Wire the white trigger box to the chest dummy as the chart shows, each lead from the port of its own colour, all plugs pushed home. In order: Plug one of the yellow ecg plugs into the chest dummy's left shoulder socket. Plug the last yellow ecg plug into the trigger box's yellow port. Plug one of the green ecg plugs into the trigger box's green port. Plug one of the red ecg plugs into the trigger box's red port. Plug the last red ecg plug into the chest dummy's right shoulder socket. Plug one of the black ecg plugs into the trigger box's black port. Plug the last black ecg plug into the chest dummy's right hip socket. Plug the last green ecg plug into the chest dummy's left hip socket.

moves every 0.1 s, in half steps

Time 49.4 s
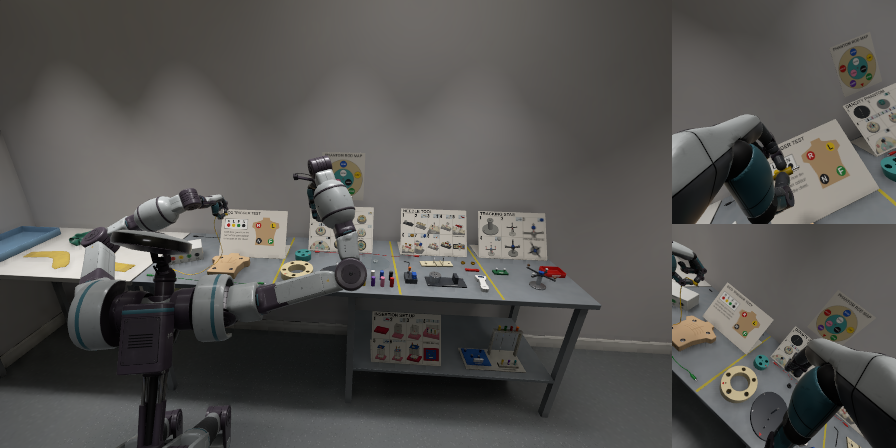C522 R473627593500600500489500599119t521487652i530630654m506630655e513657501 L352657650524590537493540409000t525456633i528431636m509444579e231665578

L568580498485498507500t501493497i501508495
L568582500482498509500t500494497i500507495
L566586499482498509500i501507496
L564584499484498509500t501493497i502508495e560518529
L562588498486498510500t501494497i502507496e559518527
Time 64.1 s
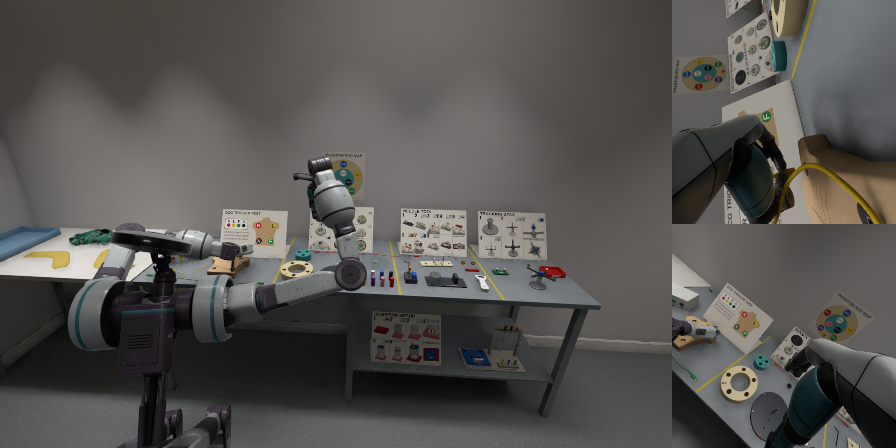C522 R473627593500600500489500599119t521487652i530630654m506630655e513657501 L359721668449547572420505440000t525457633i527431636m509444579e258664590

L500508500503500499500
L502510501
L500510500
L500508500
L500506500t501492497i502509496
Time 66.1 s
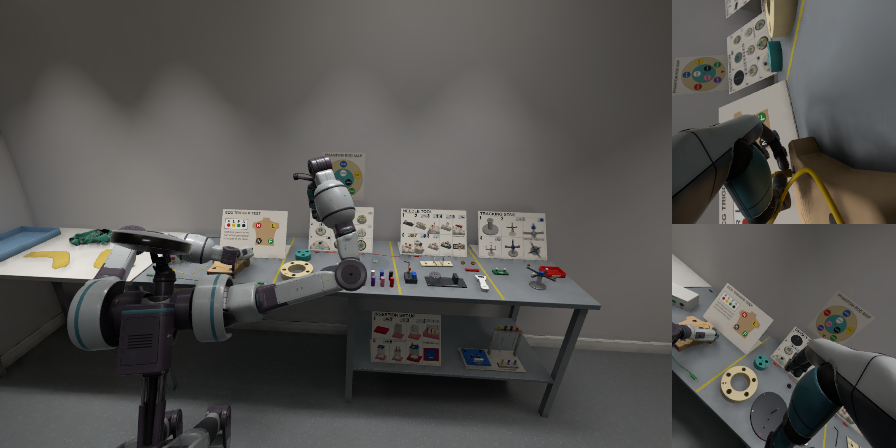C522 R473627593500600500489500599119t521487652i530630654m506630655e513657501 L360726668450547573420507440000t520455633i530432637m509444578e258667591

Li501517489
L499506502
L499502502
hold
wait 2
Lt505486493i503515490m500501501
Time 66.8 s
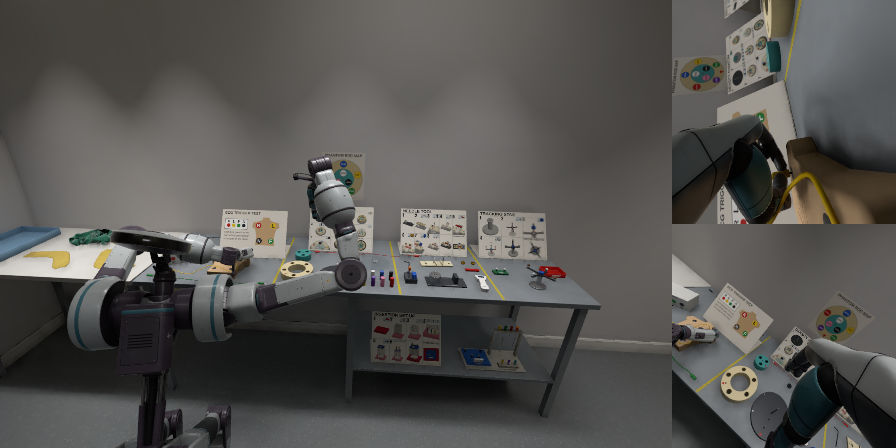C522 R473627593500600500489500599119t521487652i530630654m506630655e513657501 L359727668449547572420506440000t521456633i527431637m509444578e258668591

Lt504494497i501505495m500501506
Lt503504499i499493498m500500509
Lt502507500i497489499m500501512
Lt502508501i498489500m500501509
Li499495500
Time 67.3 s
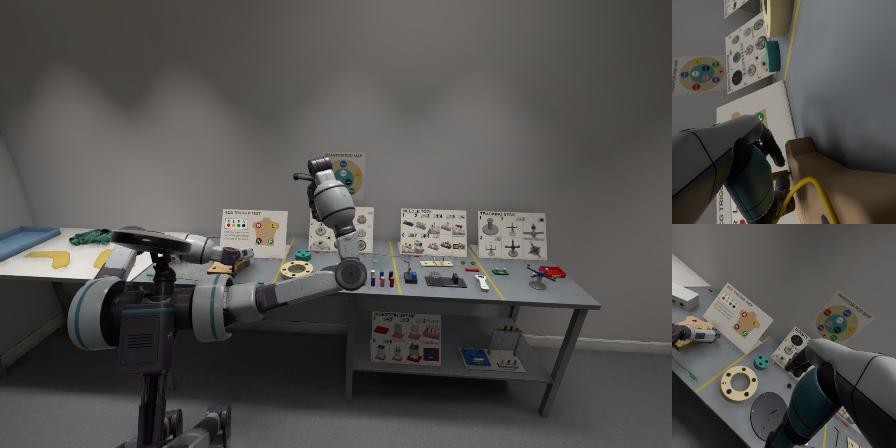C522 R473627593500600500489500599119t521487652i530630654m506630655e513657501 L359727668449547572420506440008t524462633i527421636m509446591e258668591

Lt500501500
hold
hold
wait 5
L497494503
L494488506
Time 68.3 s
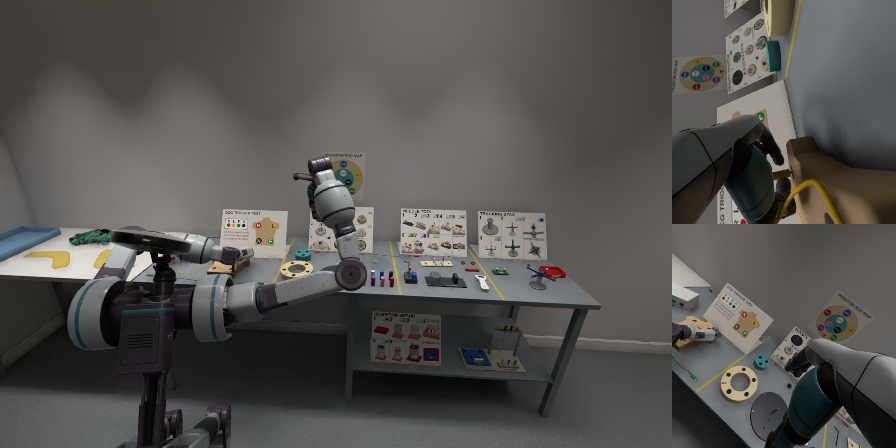C522 R473627593500600500489500599119t521487652i530630654m506630655e513657501 L359726669449547572420506440010t524463633i526420635m509446593e258668591

L493486508
L494490506
L497494503
hold
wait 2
Lt500496500i500504500
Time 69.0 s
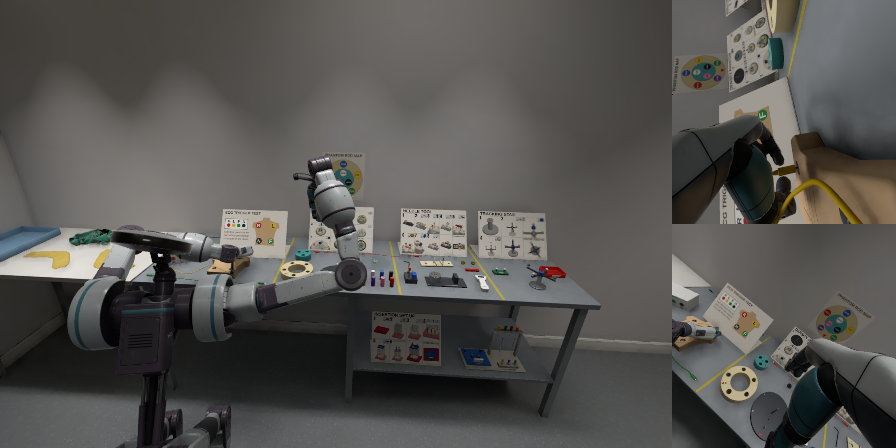C522 R473627593500600500489500599119t521487652i530630654m506630655e513657501 L358724670449547572420506440010t524463633i526420635m509446593e257666590

Lt500495500i501505500
Li501505500
Lt500497500i501505500
Lt500503500i500505500
Lt500503500i500505500
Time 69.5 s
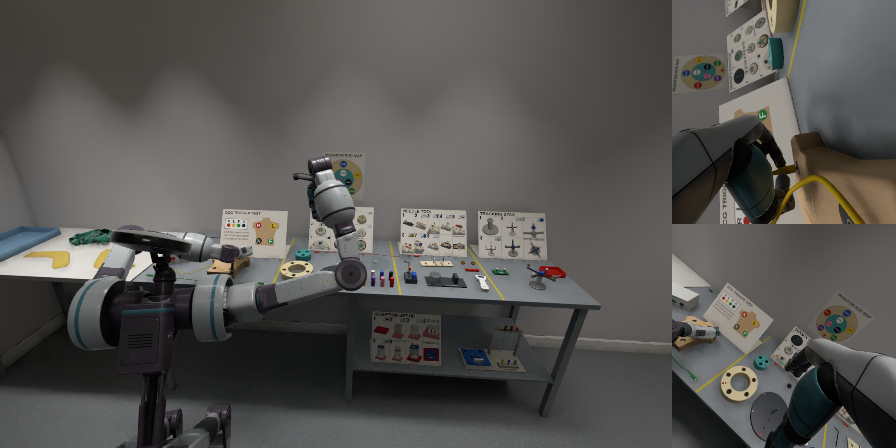C522 R473627593500600500489500599119t521487652i530630654m506630655e513657501 L358724670449547572420506440002t524459633i527428636m509446593e257666590

Lt500501500i500501500
Lt500493498i501505497m500500498
Lt501486495i502510494m500501496
Lt502483493i503514492
Lm500500496
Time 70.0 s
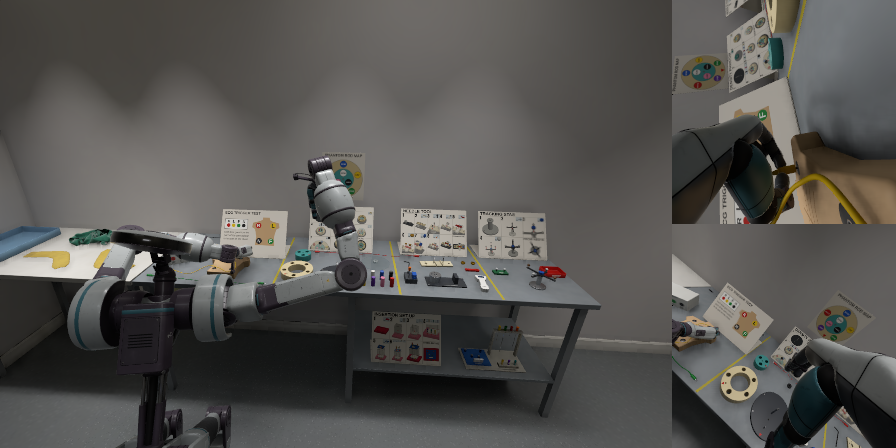C522 R473627593500600500489500599119t521487652i530630654m506630655e513657501 L358724670449547572420506440000t524456633i528431635m509446590e257666590

Lm500500496
Li500514492m500500496
Lm500500496
hold
Lt502486493m500500496
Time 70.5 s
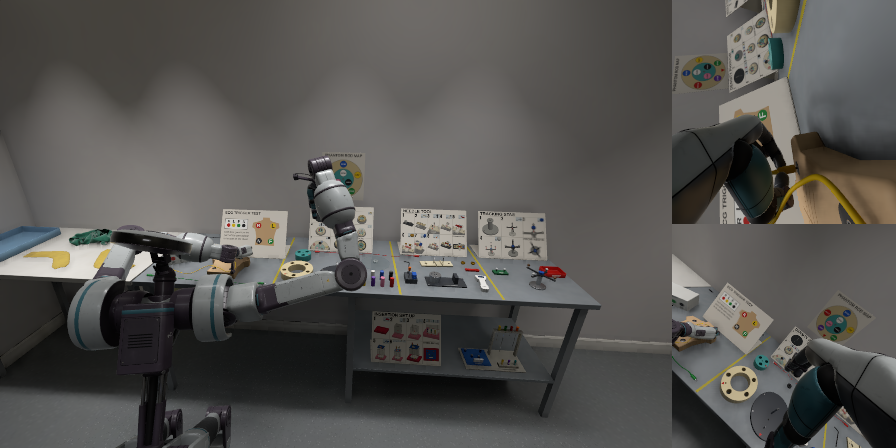C522 R473627593500600500489500599119t521487652i530630654m506630655e513657501 L358724670449547572420506440000t524456633i527430635m509446583e257667590

hold
Lm500499497
hold
hold
L500504500m500499499
L500508500
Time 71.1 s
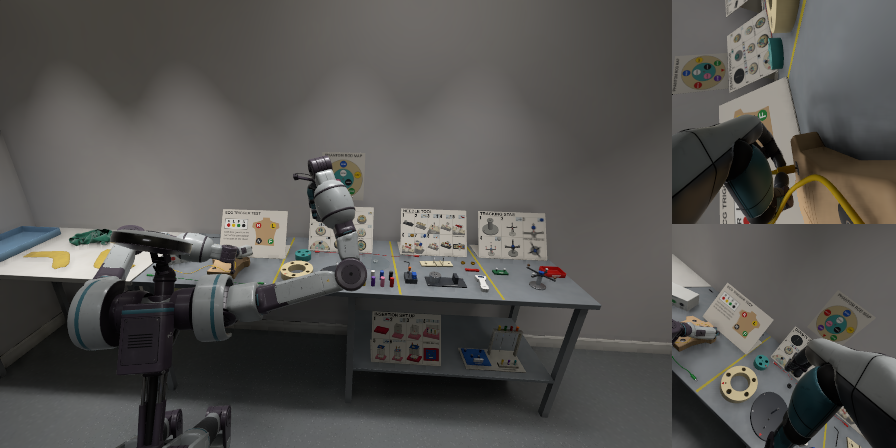C522 R473627593500600500489500599119t521487652i530630654m506630655e513657501 L358724670449547573420506440000t523456633i527430635m509444579e257667590

L501512498
L500516500
L500520500
L498522499
hold
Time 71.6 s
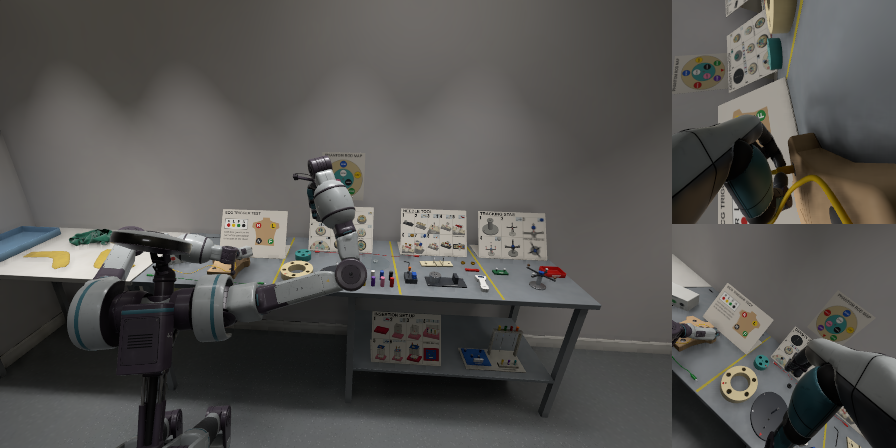C522 R473627593500600500489500599119t521487652i530630654m506630655e513657501 L358726670450547573420507440000t522455632i527430635m509444579e257668590

hold
L500510500
L500506500
hold
L498506499
hold
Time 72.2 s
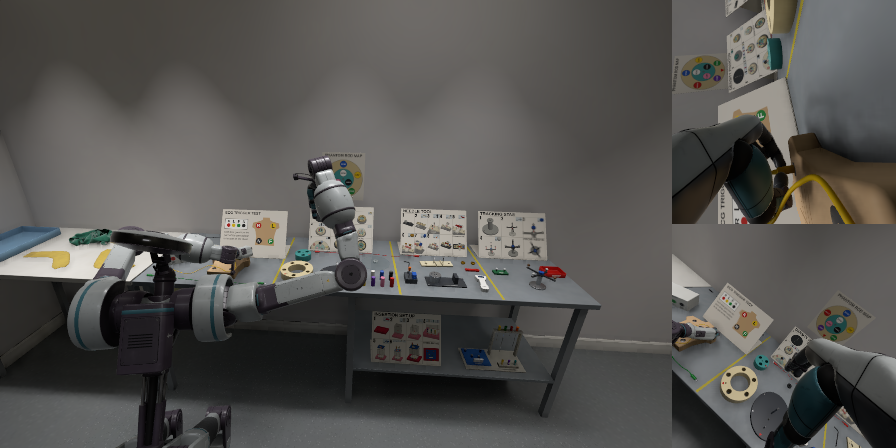C522 R473627593500600500489500599119t521487652i530630654m506630655e513657501 L358726670450547572420506440000t523456632i527430635m509444579e257668590

L500506500
hold
Lt503491496i502509495m500501503
Lt502500499i500499499m500500507
Lt502506501i499491500m500501512
Lt501507501i498491500m500501510
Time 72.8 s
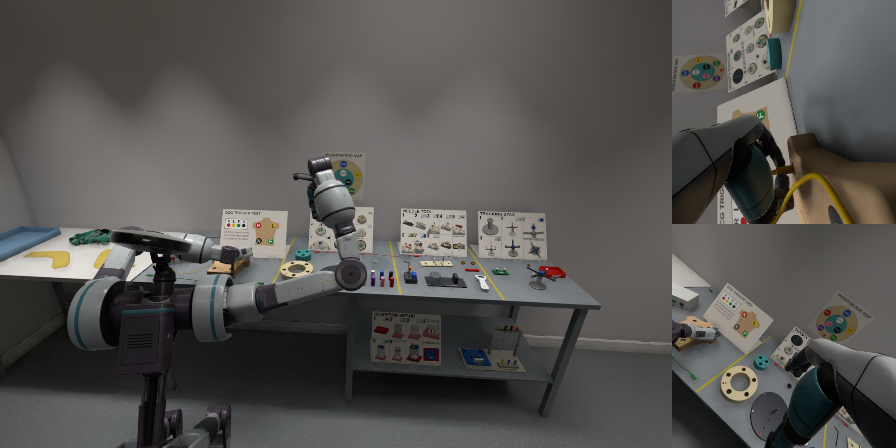C522 R473627593500600500489500599119t521487652i530630654m506630655e513657501 L358726669450547572420506440004t524459633i527425635m509446589e257668590

Lt501507502i499492501m500500506
Lt500503500i500497500
Lm500500502
Lt500499499i500501500
hold
Lm499500500
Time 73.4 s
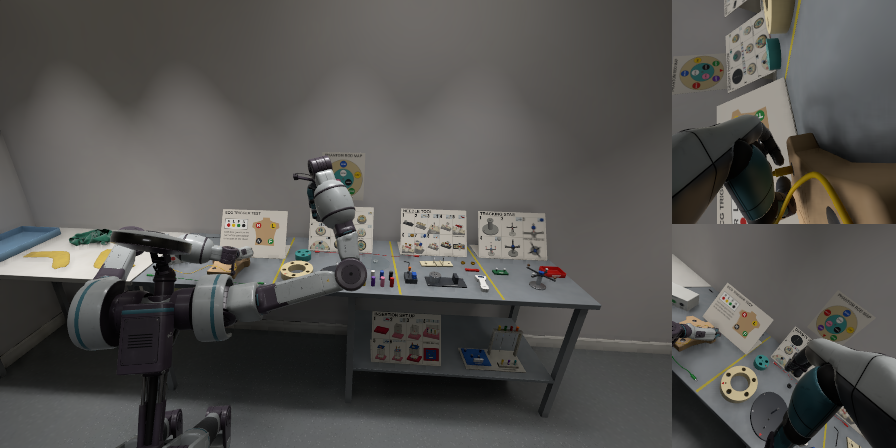C522 R473627593500600500489500599119t521487652i530630654m506630655e513657501 L358726669449547572420506440009t524463633i526421635m508446593e257668590

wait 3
Rm500499500
Ri497500500m500482500
Ri494500500m500450485 Lm501499500
Ri493500499m502434457
Ri495500499m503449443
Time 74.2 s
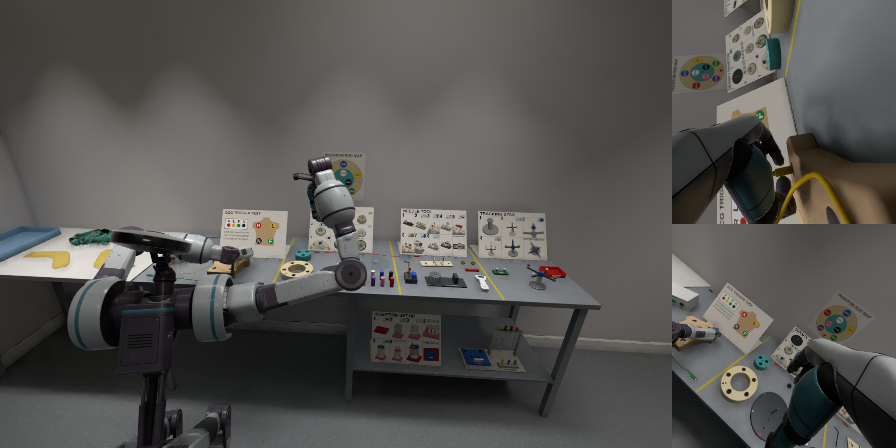C522 R473627593500600500489500599091t521486652i523629653m507566624e513657501 L358726669449547572420506440009t524463633i526421635m509445593e257668590

Rm503478458
Lm500501500
Rm500499495
hold
Rm500500499
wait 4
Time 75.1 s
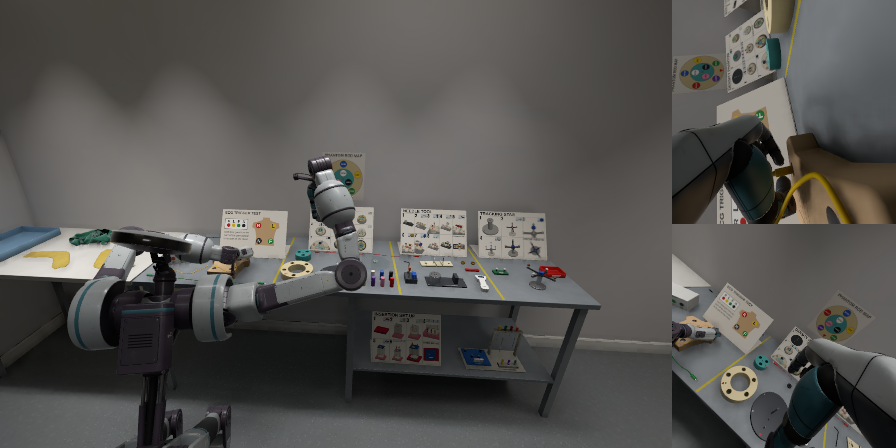C522 R473627593500600500489500599085t521486652i522629653m509555593e513657501 L358726670449547572420506440009t524463633i526421635m509446593e257668590

Re498490487
Re497482478 Le500494500
R498498499e497484478
Re497484478
Re496482475 Lm499500500
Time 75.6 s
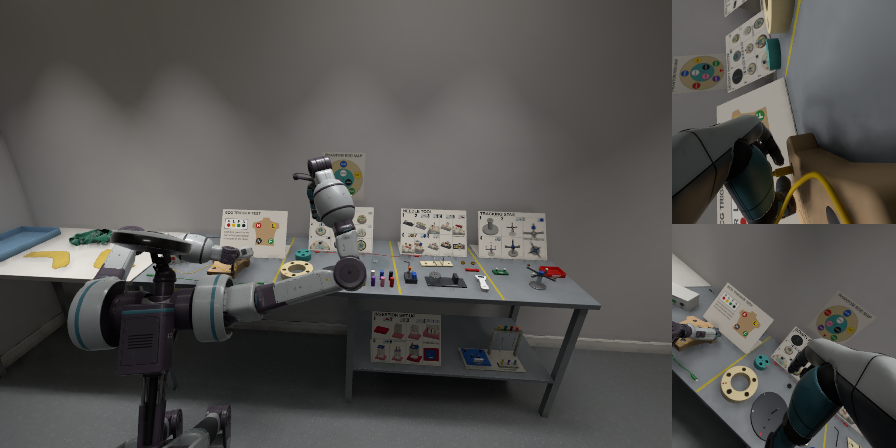C522 R473627593500600500489500599085t521486652i522629653m509555593e513654496 L358726669449547572420506440009t524463633i526421635m509446593e257668590

R499500502501500503500t500501500i500492502e496482475 L500498500
R484504516503498516500t500505501i500488502 L509490486
R469512534505496534500t500508501i500487501 L520478473
R460520550506494544500t500509501i500489500 L525472464e515480501
R455524556506494551500t500510500i500490500 L525464464499498497500e517472500
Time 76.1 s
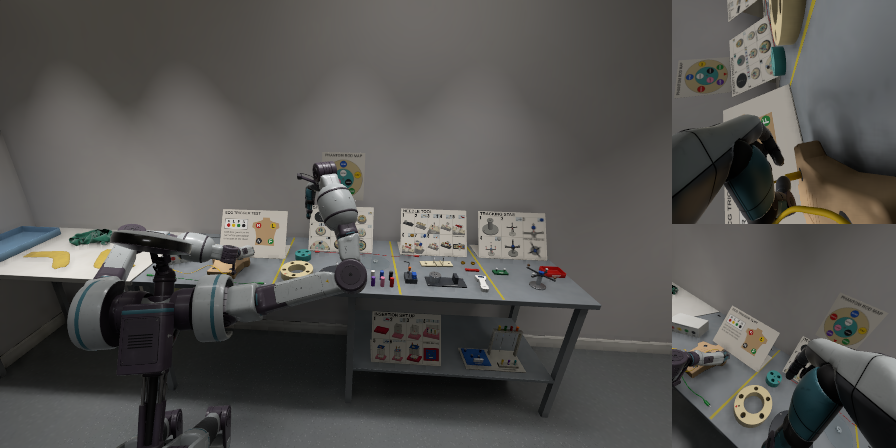C522 R465630601476597502486494599067t522496653i522612654m509555593e513657498 L362721663450547572420506440009t524462633i526421635m508446593e259665590

R446526560506492555500t500510500i500490499 L519442464498494495500e511464498
R439526559508492556500t500510500i500489493 L511418463494492492500e503460492
R435530560508494558500t500510500i501490487 L501398460492488487500e492450487
R430532563508494558500t500510497i502491484 L490386456491482482500e487446483
R425534565508494558500t501510490i503492488 L459396452488476475500e464458477
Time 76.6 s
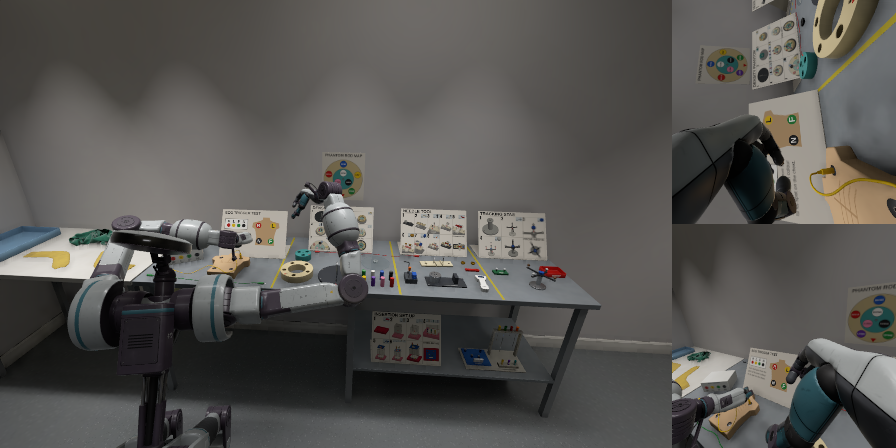C522 R446637617431573504486481597041t522513651i524593638m509555593e515681511 L363697652449558564428512432009t524463633i526421635m508446593e258654588

R418532565507494560500t502511483i502491494 L427410449483470469500e435468469
R407536567505494559500t502510484i501491499 L401432449482468466500e417488465
R400538569506494557500t501509490i501490500e473608554 L388450451481466464500e406500459
R394540567504494554500t500509496i500495500 L380462454481466464500e400508453
R391542566503494552500t500509499i501496500 L378470456480466466500e397516448
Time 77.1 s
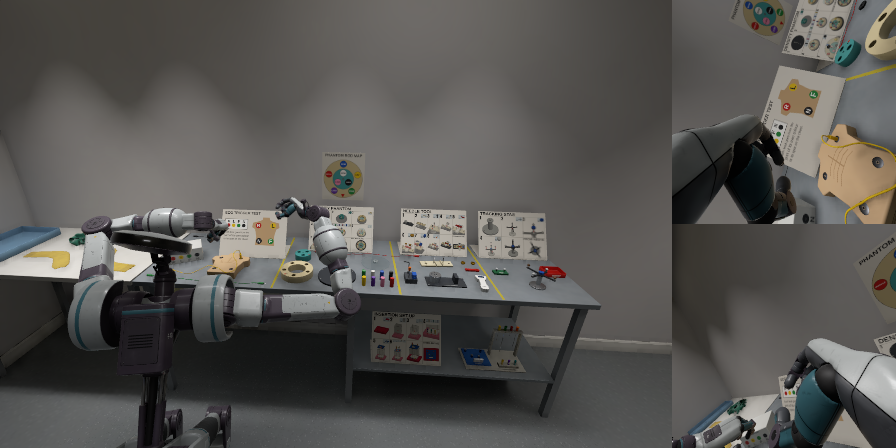C522 R419645634405530501493472596018t524529633i526581635m509555593e509708526 L335683637457582539456519412009t524463633i526421635m508446593e235651577

R385542562503496547500i500498500 L376476455482466466500e396520441
R381542556500498542500t500502500 L374482454481466468500e396526434
R377538549497498533500t500502500 L373482450483470471500e397524424
R376536542496498524500t500503500 L377482445484474473500e400520415
R374532533495498515500t500500499i500499500 L380480442487476476500e403520407
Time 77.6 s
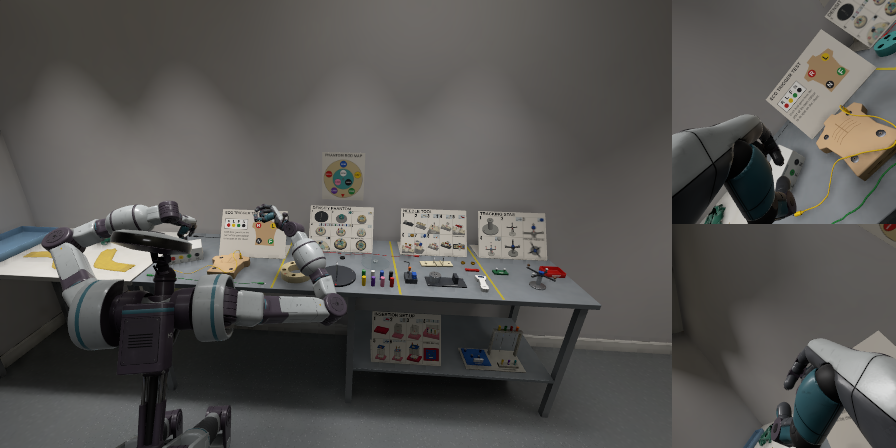C522 R387654648400500498498473596011t524535634i526579635m509555593e494728544 L304678622476595517485514402009t524463633i526421635m508446593e208657558

R373534526492500506500t500502499i500497499m500500498 L382482438488478479500e409522401
R371532519489500496500t500502500i500501500m499500500 L385480435488482481500e418520395
R370528508488502485500t500501500i500499500m500499500e469464565 L386478431489484483500e422520388
R370526497486502472500t500501500i500501500m500500501e459464575 L388480427492486487500e430524385
R370522491484502461500i500501500 L390480426491488489500e439524384
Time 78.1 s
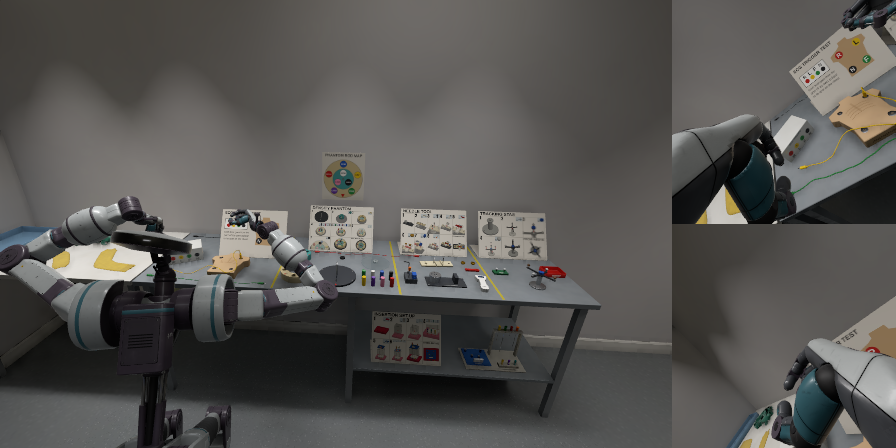C522 R353663650401512497495484599009t524537633i526578635m509554593e485723562 L274673603489599507501507400009t524463633i526421635m508446593e186663528

R372522485480504453500 L393480425493490489500e445526377
R372520483480504447500 L393478425493490491500e451524373
R371522481482504443500 L394478421494492492500
R369524480482506443500 L396478420494494492500
R369530480484508444500 L397478418496494494500
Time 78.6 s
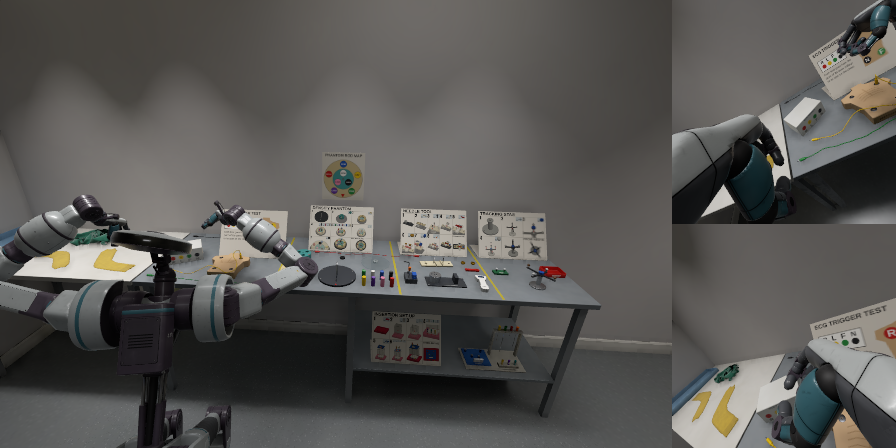C522 R319672645417555494495505600010t524537633i526579635m508555593e460706589 L247667581497600502509503400009t524463633i526421635m508446593e174671494

R371536483484510444500e359402589 L397476418497494497500
R374546486485512444500e354400574 L400476417497496497500
R379554490487516445500 L403478418497498497500
R397576498494524451500e361420541 L410480423
R417596507504532459500e383442525 L419480430498498499500
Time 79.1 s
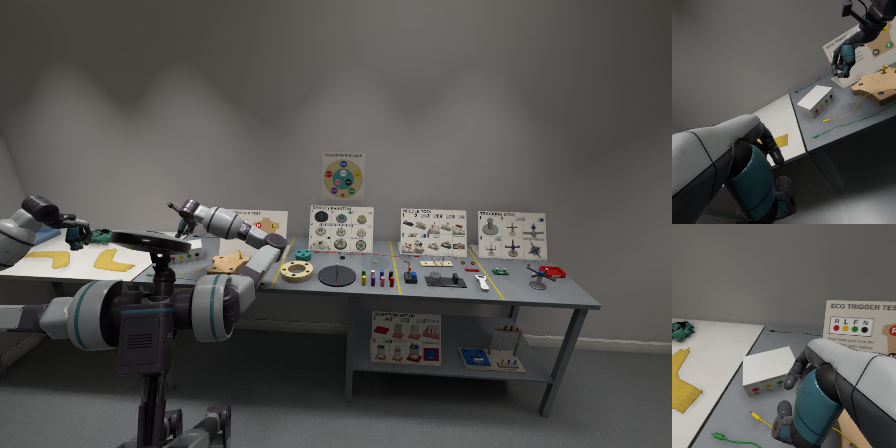C522 R289689643449586496516513598010t524537633i526579635m508555593e422683607 L221661559500600501511501401009t524463633i526421635m508446593e173680464

R442610514510532470500e404480515 L432482439
R455614514512528479500e420514511 L449486453
R461606510511522487500e434530507 L471492473
R462596506507514492500e444536504 L490498492
R461586501506508496500e455536501
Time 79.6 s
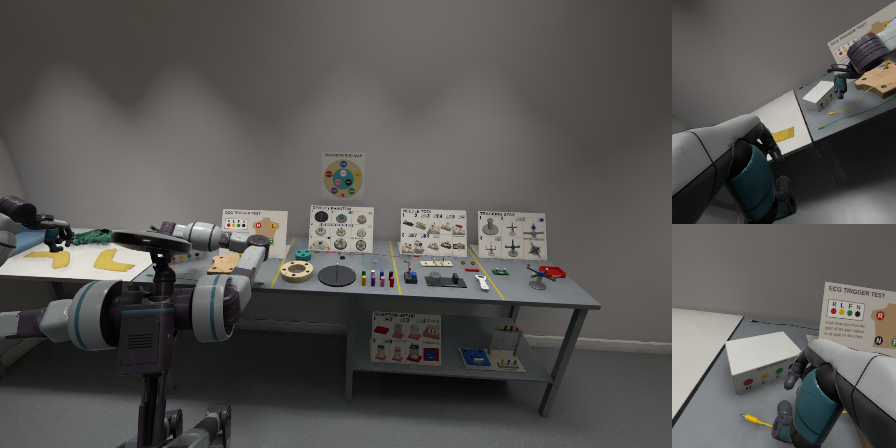C522 R278717646464592512536502593010t524537633i526579635m508555593e401686609 L212659551500600501512501401009t524463633i526421635m508446593e174684453

R462582500503506497500e458536500
R467568497e462530500
R473550497503502499500
R486528497
R496510501
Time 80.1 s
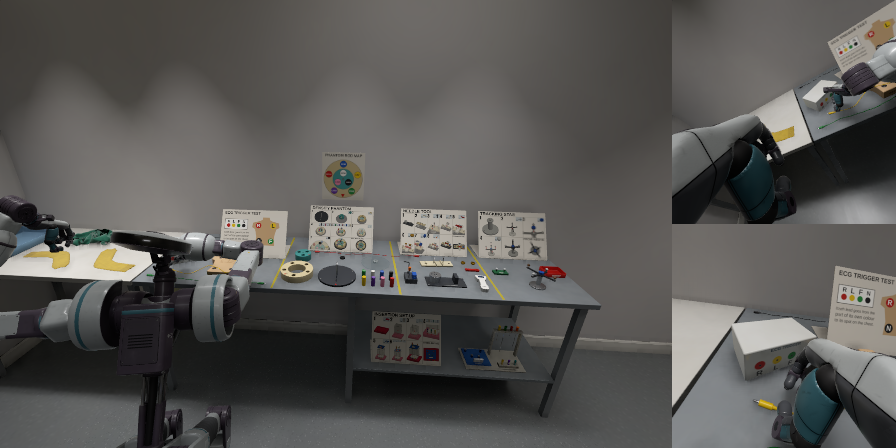C522 R271731645466593515539500592010t524537633i526579635m508555593e393693609 L212659551500600501512501401009t524463633i526421635m508446593e174684453

R500500500
hold
hold
hold
hold
R489518507
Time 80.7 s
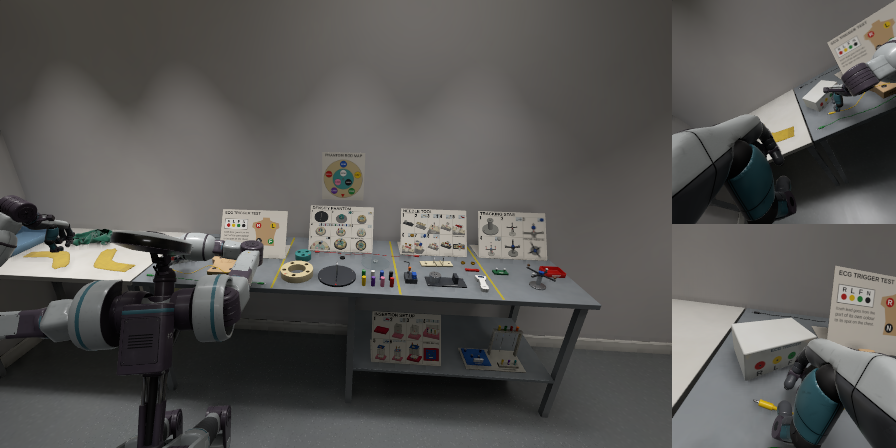C522 R271731645466593515539500592010t524537633i526579635m508555593e393693609 L212659551500600501512501401009t524463633i526421635m508446593e174684453

R478536514500498500500
R476546515
R482542515500498500500e488518498
R487532508e492512497
R492524504e494510498 L501498498
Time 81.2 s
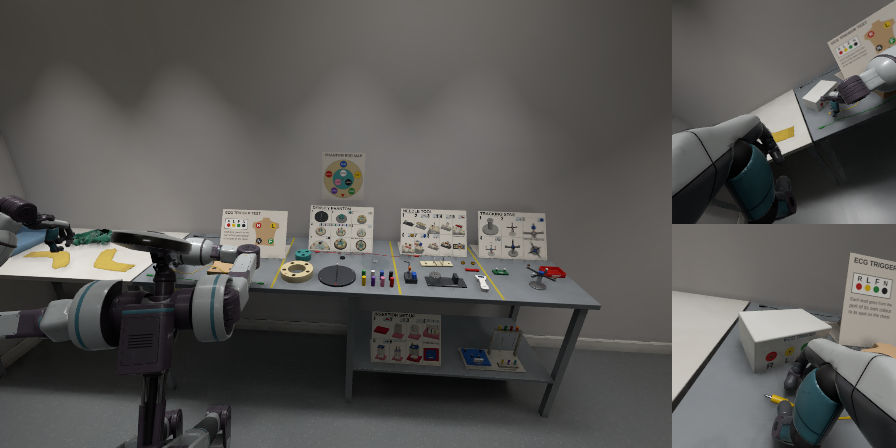C522 R266741649466593514537500593010t524537633i526579635m508555593e389698608 L212659551500600501512501401009t524463633i526421635m508446593e174683453

R496524501
R497524501
R497514501
hold
Rt500500501
hold
Rt500500501i500498500
Rt500503501i501495500
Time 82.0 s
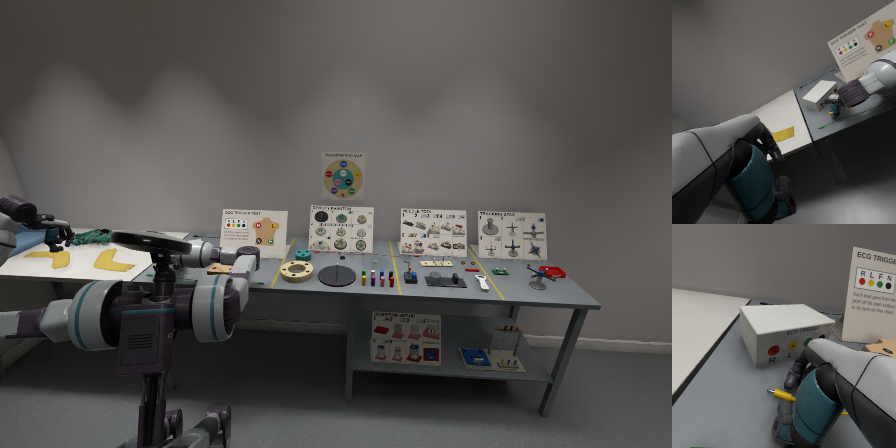C522 R265745648465593514537500593008t524538632i526579635m508555593e388700608 L212659550500600501512501401009t524463633i526421635m508446593e174683453

hold
Rt500503501i501495500
Rt499503500i500495500
Ri500495500
Rt499503500i500495500
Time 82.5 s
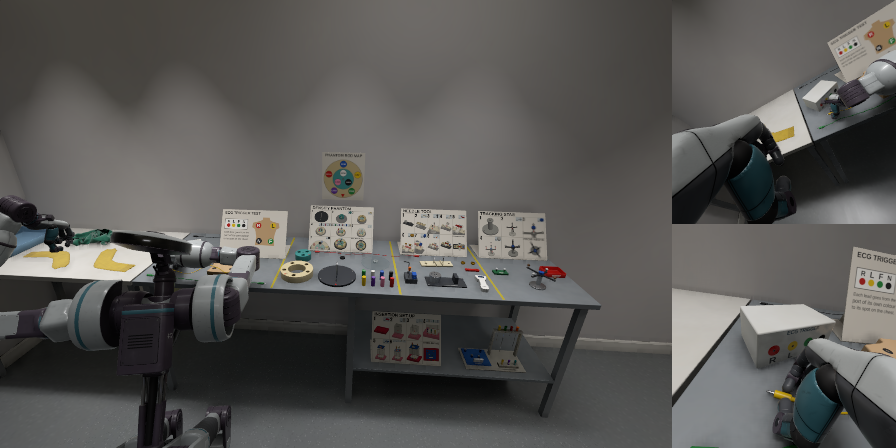C522 R265745648465593514537500593001t525541633i527571635m509555593e388700608 L212659550500600501512501401009t524463633i526421635m508446593e174683453

R501506503t499503500i500498500
Rt499500500i500499499
Rt500502499i501498498m500500497
R501504503t500504498i501495497m500499496
R501498503m500500496
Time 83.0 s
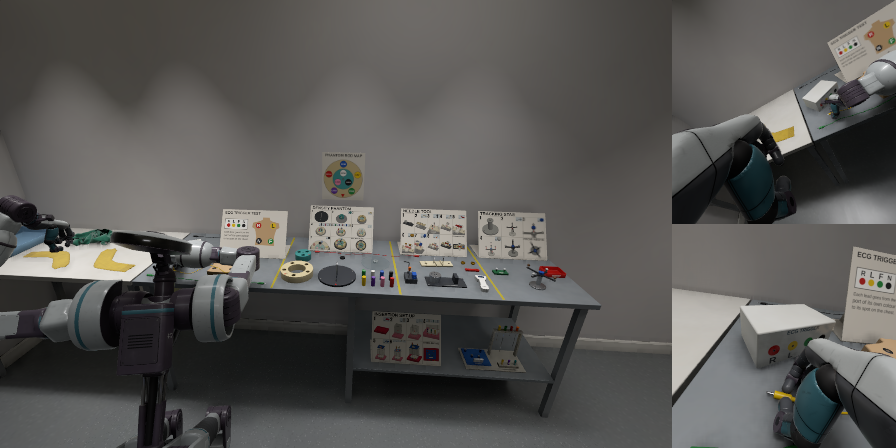C522 R265745648465593514537500593000t525542632i528569635m509554590e388700608 L212659550500600501512501401009t524463633i526421635m508446593e174683453

R501492503t500505499m500500496
R502484501t500504499i500497499m500500496
R500478500t500502500i500498500m500500496
R500474500m500500496e499482502
R500472500i500498499e499480502
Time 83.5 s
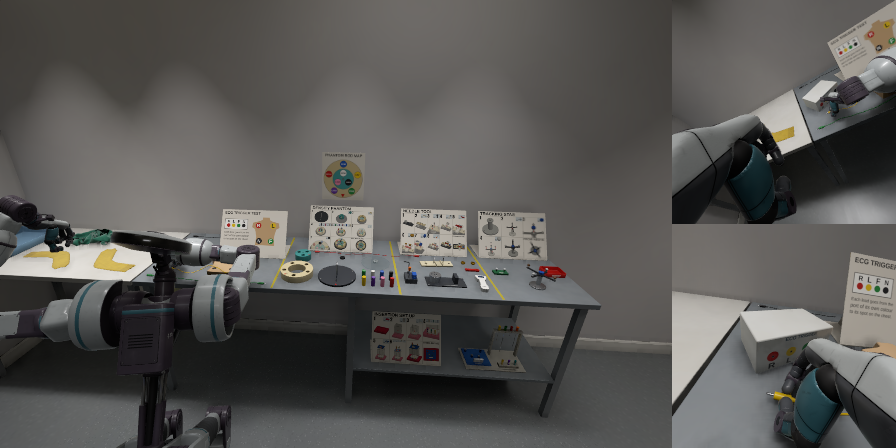C522 R265740649465593514537500593000t524543633i527569635m509555584e388698608 L212659551500600501512501401009t524463633i526421635m508446593e174683453

R500470500t501503499i501497499e499482502
R500474500e499486502
R500484500
hold
hold
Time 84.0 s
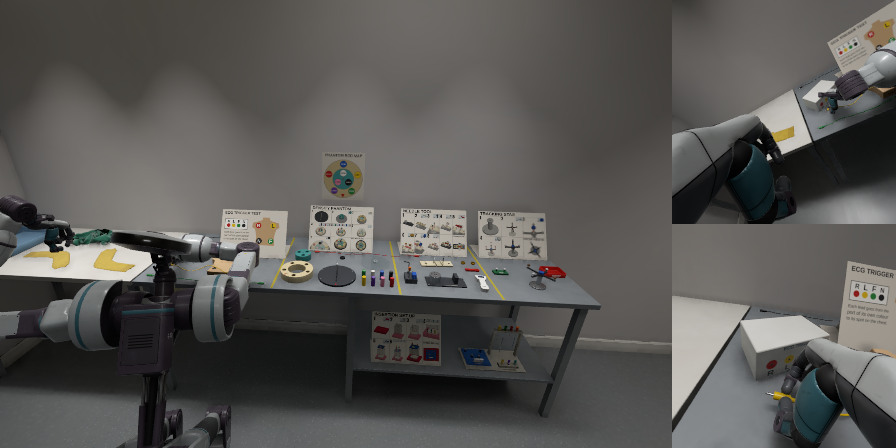C522 R265735649465593514537500593000t524543633i528568636m509554583e388695609 L212659551500600501512501401009t524463633i526421635m508446593e174684453

R500500500
R500496500t500504499m500500501
R503472499499504502500t501506498i501495497
R506446500497512501500t501507497i501493496m500501498
R513426498497522501500e483460500
R516422497497530501500t501508497i501492496m500501497e475432500
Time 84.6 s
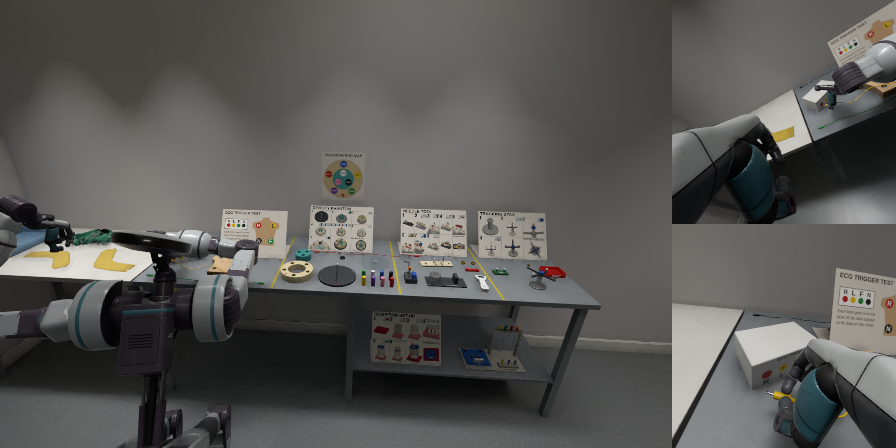C522 R267725649466592516545501589000t525543633i528568636m509555581e386690609 L212659551500600501512501401009t524463633i526421635m508446593e174683453

R518438498496536501500t501510496i501491495m500500498e475414498
R520460498496538501500t501511495i502489494m500500498e479414495
R522478499496540501500t501512494i502488493e475420492
R522490499496540501500t502514493i503486492e476430490
R520502498496538501500t502515492i503485491e472436488
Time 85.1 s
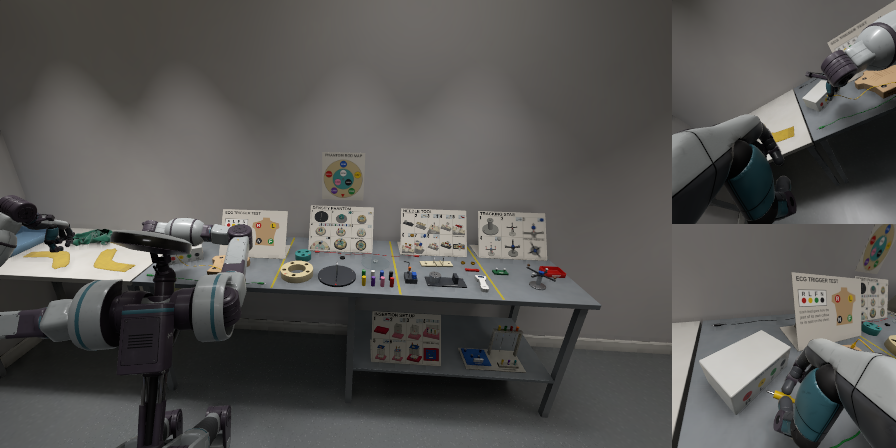C522 R273715649471592524573505568000t525544633i527568636m509556579e381670607 L212659551500600501512501401009t524463633i526421635m508446593e174683453

R521514501496538501500e472448488
R520528505496538501500e472470490 Le498502506
R514542507496536501500e469482491
R511560512496532501500e470508496
R508562513497524501500e474530502
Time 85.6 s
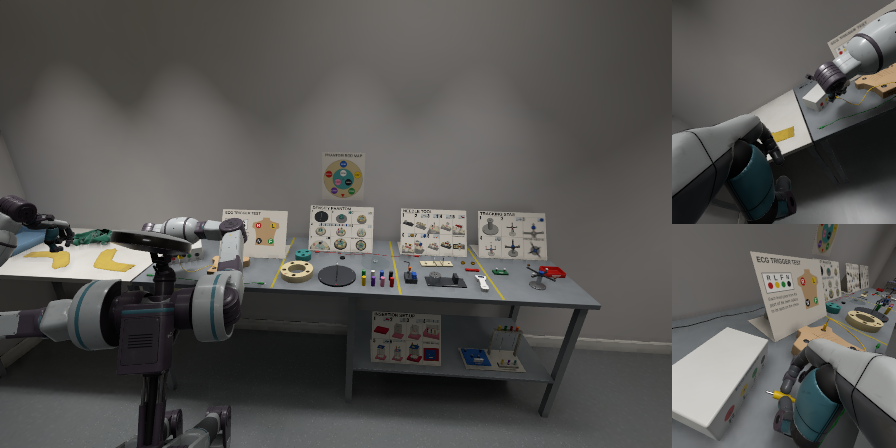C522 R277724651478593530591508539000t525544633i529568636m509556579e374663605 L212659550500600501512501401009t524463633i526421635m508446593e174684453

R503562510498516499500e482538502
R501548509498510499500t502514493i501487492e487532502
R500528506t501510496i500490495m500501499e496516501
Rt501507497i498493496
hold
